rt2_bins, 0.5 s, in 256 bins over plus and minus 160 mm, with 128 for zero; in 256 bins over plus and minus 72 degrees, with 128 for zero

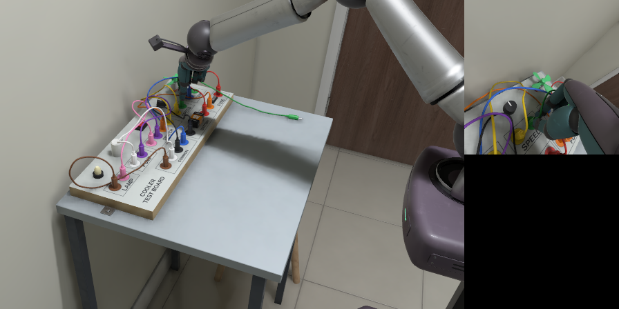R 719 -213 884, 13 6 -99, 42 -91 0, 0, tips 14 38 125, 16 53 126, 6 44 63, -10 41 57, -22 41 52. Base. Camera 288 787 1534, 22 -76 -61, -94 -32 7

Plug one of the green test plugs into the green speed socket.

0 127 128 125 128 128 128 255 128 128 128 128 128 128 128 128 128 128 130 127 128 128 128 128 128 128
